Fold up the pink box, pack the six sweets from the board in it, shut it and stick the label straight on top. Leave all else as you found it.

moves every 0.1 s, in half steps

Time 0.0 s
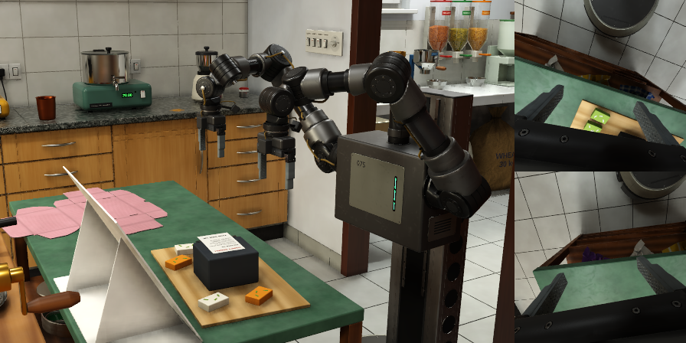C514 R460619755500600500556500417110e511548793 L509615654500600500556500417110e576542636

hold
R500496500 L500498500
R500490500e500490500 L500490500e500490500
R502480499e500480500 L502480499e500478500
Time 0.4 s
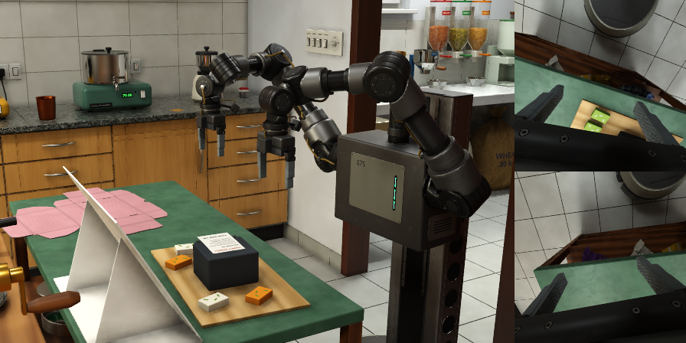C514 R460617755500600500556500417110e511548792 L509614654500600500556500417110e576542636

R502470499e499470503 L502468499e499468498
R502460499e500462500 L502460499e499462498
R500452500e501454497 L500452500e501456502
R500444500e504450494 L500446500e504452507
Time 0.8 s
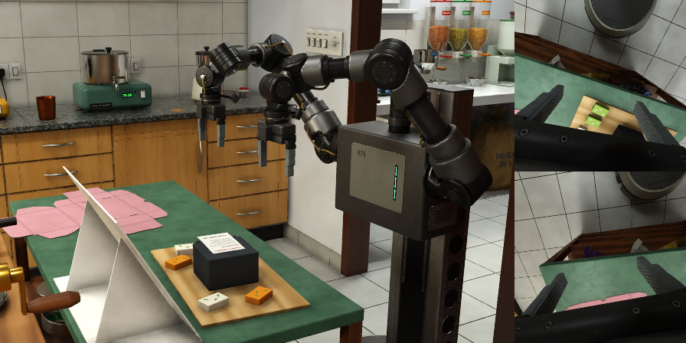C514 R460609755500600500556500417110e511540792 L509605654500600500556500417110e576534636

R500448500e503452497 L500448500e502454506
R500452500e501454497 L500452500e501456502
R500456500e500456500 L500456500e500456500
R500456500e500456500 L499456498e500456500
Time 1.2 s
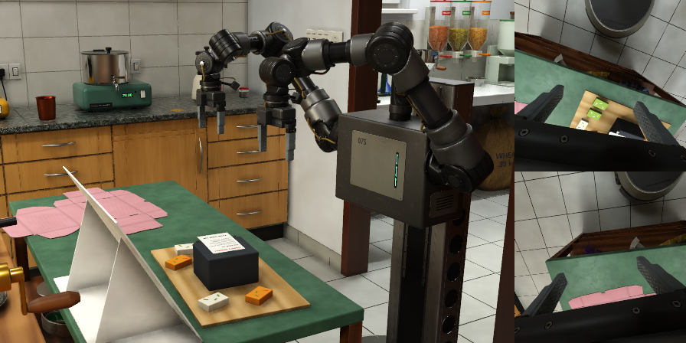C514 R460600755500600500556500417110e512530792 L509596654500600500556500417110e577525637

R500458500e498458501 L502460499e499456498
R500456500e500456500 L502458499e499456498
R500460500e498458501 L500458500e499458498
R500456500e500456500 L500454500e500456500
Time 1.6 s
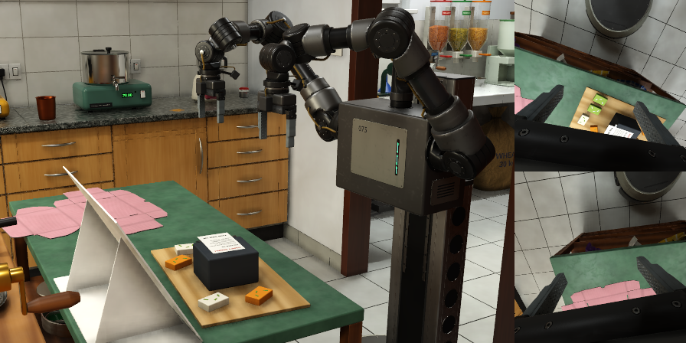C514 R460590755500600500556500417110e512521792 L509586654500600500556500417110e577516636

R502454499e500456500 L500454500e501456502
R502456499e500456500 L500456500e500456500
R502454499e500456500 L500456500e500456500
R500458500e498458501 L502460499e499458498
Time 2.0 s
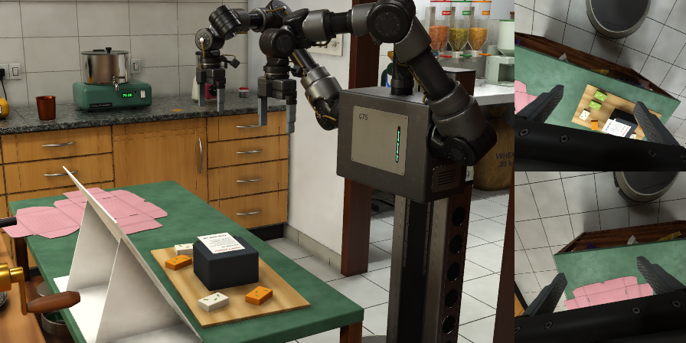C514 R460581755500600500556500417110e512512792 L509577654500600500556500417110e577507637

R499458498e500458500 L500458500e500458500
R500458500e500458500 L500456500e500458500
R500458500e500458500 L500458500e500458500
R500456500e500456500 L502456499e500456500
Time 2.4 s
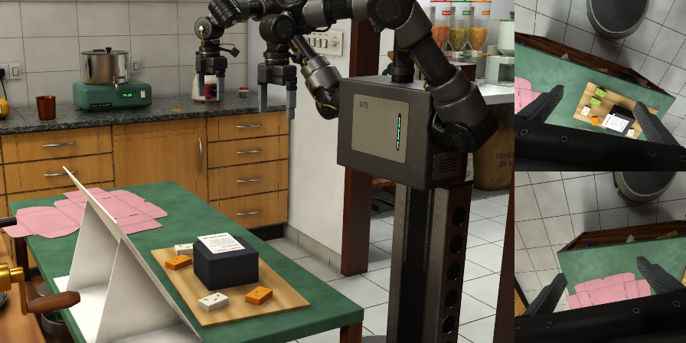C514 R460572755500600500556500417110e512503792 L509569654500600500556500417110e577498637

R500456500e500456500 L502458499e500456500
R500456500e500456500 L500456500e500456500
R502458499e500458500 L500458500e500456500
R502458499e499458503 L500458500e499458498
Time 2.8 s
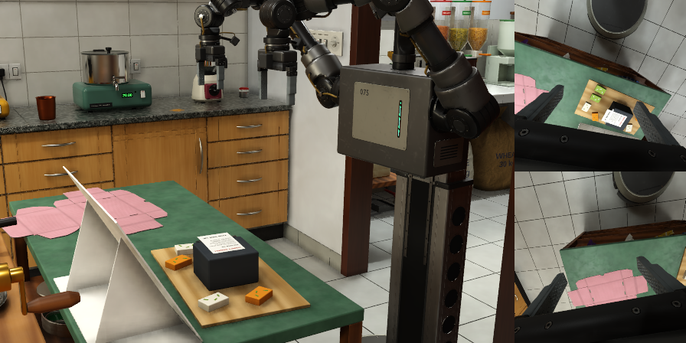C514 R460563755500600500556500417110e512494792 L509560654500600500556500417110e577489637

R500464500e497462503 L500464500e496460495
R500472500e496468506 L500472500e496464493
R500484500e497480503 L499484498e498478494
hold
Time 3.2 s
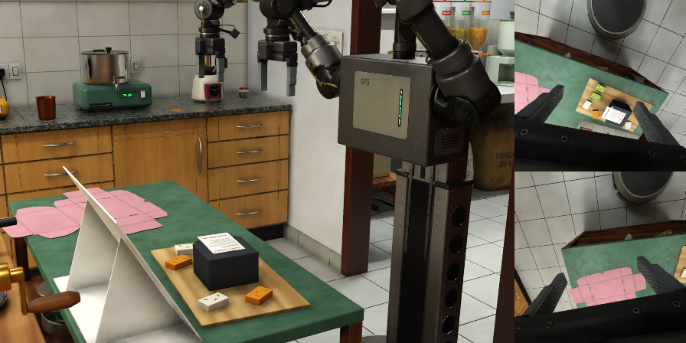C514 R460558755500600500556500417110e511488793 L509555654500600500556500417110e576482636

hold
hold
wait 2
L502500499500498500500
L501502497500496500500
